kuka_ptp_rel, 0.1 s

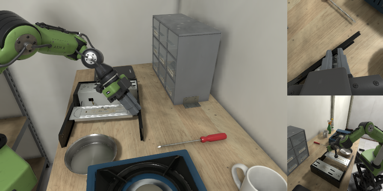R joints -78 55 24 73 65 20 35, 231 507 938, 63 13 -76, 20 -98 0, 13. Torso joints 193. Camera 563 84 1335, -48 69 -54, 83 56 -2

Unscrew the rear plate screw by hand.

PTP_REL {A1 -0.07, A2 0.07, A3 -0.05, A4 -0.19, A5 0.05, A6 0.12, A7 -0.06}
GRIP(0.0)
